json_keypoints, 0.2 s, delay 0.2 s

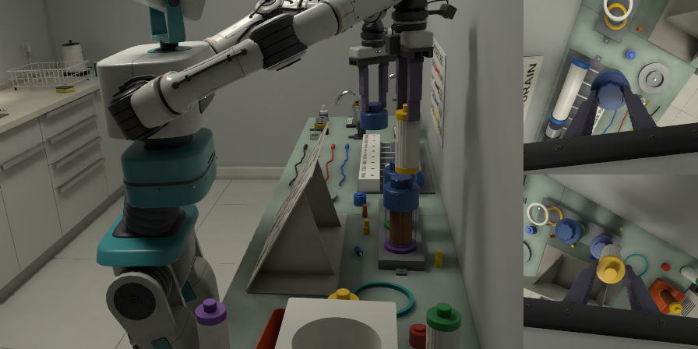R 584 -133 1151, -1 0 -100, 20 -98 0, 50. L 560 301 1067, 0 0 -100, -88 -47 0, 47. Base. Camera 393 -1307 1444, -10 94 -33, 99 8 -7
{"right": {"points": [584.7, -133.0, 1270.7, 577.1, -98.8, 1150.8, 591.1, -166.9, 1150.6]}, "left": {"points": [560.1, 301.4, 1187.5, 530.8, 285.4, 1067.5, 589.7, 316.7, 1067.4]}, "base": [0.0, 0.0, 0.000]}

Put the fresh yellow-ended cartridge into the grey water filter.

{"right": {"points": [583.9, -134.2, 1271.7, 578.4, -106.0, 1151.7, 589.8, -161.7, 1151.6]}, "left": {"points": [560.0, 301.3, 1187.8, 536.2, 288.2, 1067.8, 584.0, 313.7, 1067.7]}, "base": [0.0, 0.0, 0.010]}
